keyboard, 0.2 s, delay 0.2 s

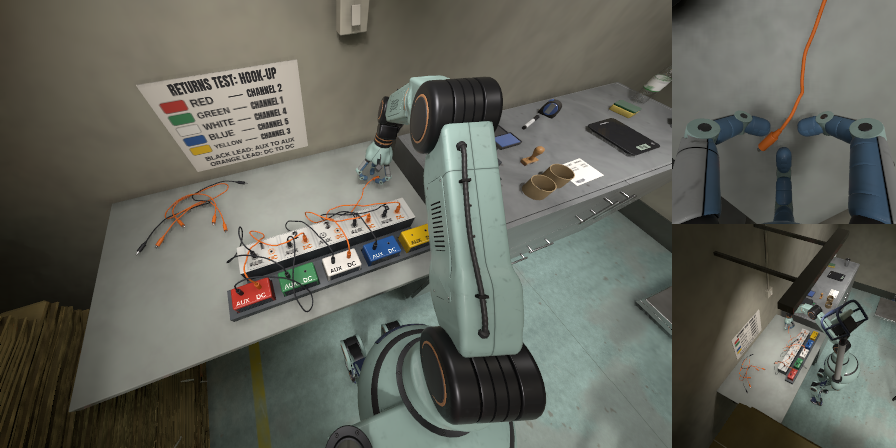R 132 625 595, -13 99 -11, -76 -3 65, 34, tips 0 -25 133, 22 12 132, -22 12 132. Base. Camera 1503, 0 85 53, 100 0 0

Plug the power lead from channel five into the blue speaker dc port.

> f1 x1
